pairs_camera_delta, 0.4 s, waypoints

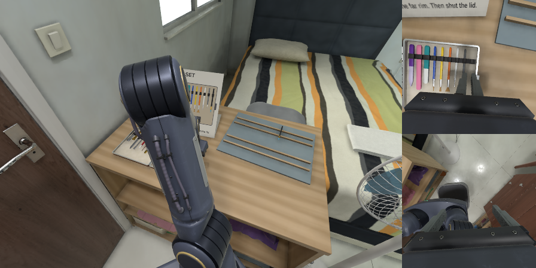R 349 394 80, 0 72 70, 39 64 -66, 110. L -23 92 793, 10 51 85, 93 25 -26, 10. Base. Head 67 44. Camera 660, 0 -72 -70

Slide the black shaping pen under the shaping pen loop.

R: position x=+1 y=+0 z=+0 rotation rx=+0.0 ry=-0.1 rz=+0.1 | L: position x=+149 y=+30 z=-58 rotation rx=-0.6 ry=+0.8 rz=+1.4 grip=+1 | base forward=+0 left=+0 turn_left=+0.0
